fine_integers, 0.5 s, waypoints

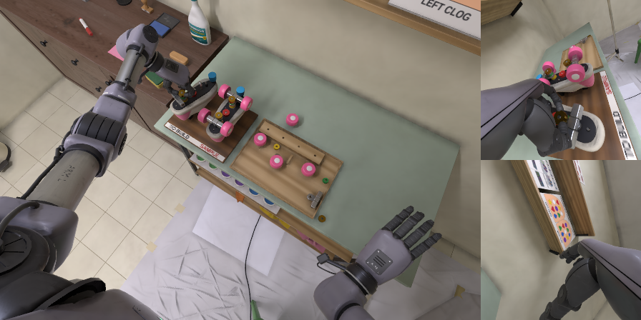R 443 -255 299, 75 -49 -44, 58 16 80, 96, tips 15 -12 123, 26 105 124, 5 106 125, -16 106 122, -40 102 103. L 539 494 155, 0 1 -100, -46 89 0, 10, tips 17 -28 107, 22 -62 109, 5 -45 63, -12 -42 56, -28 -39 51. Base. Head 33 69. Camera 207 30 869, 30 20 -93, 54 -84 0
44326,-25542,29878,15256,13617,3331,9600,1504,-1199,12309,2592,10544,12443,500,10621,12529,-1610,10621,12173,-3973,10204,10317,53915,49367,15545,-7468,30455,61,1020,1728,-2805,10725,2222,-6170,10937,500,-4481,6337,-1168,-4193,5626,-2755,-3926,5114,0,0,0,5745,12011

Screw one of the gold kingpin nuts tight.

44381,-25532,29891,15259,13625,3341,9600,1500,-1193,12310,2591,10539,12445,500,10616,12531,-1610,10615,12175,-3972,10200,10320,54017,49196,15642,-4314,31078,-76,0,1518,-3392,10634,2126,-5504,10598,500,-4480,6238,-1162,-4242,5575,-2754,-4023,5115,2,11,-2,5719,12002
